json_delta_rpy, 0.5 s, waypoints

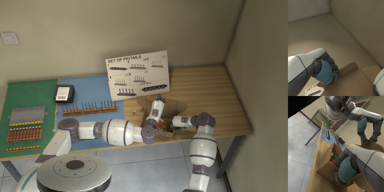R 814 -228 866, 22 30 -93, -10 95 29, 8, tips 21 38 153, 30 65 155, 5 68 155. L 850 -123 1041, 86 9 -50, -50 -5 -87, 1, tips 22 -47 153, 29 -68 155, 6 -69 154. Base. Camera -200 -341 2403, 60 19 -78, 31 -95 1

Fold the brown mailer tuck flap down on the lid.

{"right": {"position": {"x": -0.7, "y": -0.5, "z": 1.5}, "rotation": {"roll": 0.1, "pitch": 0.0, "yaw": 0.0}, "grip": 0.21, "thumb": {"thumb_x": 0.0, "thumb_y": -8.2, "thumb_z": -0.4}, "index": {"index_x": -0.1, "index_y": 12.8, "index_z": -1.0}, "middle": {"middle_x": 0.0, "middle_y": 11.3, "middle_z": 0.1}}, "left": {"position": {"x": -25.8, "y": 6.5, "z": 12.2}, "grip": 0.17, "thumb": {"thumb_x": -0.1, "thumb_y": 10.5, "thumb_z": 0.0}, "index": {"index_x": 0.0, "index_y": -12.6, "index_z": -0.5}, "middle": {"middle_x": 0.0, "middle_y": -9.6, "middle_z": 0.0}}, "base": {"forward": 0.6, "left": -0.6, "turn_left": 0.0}}
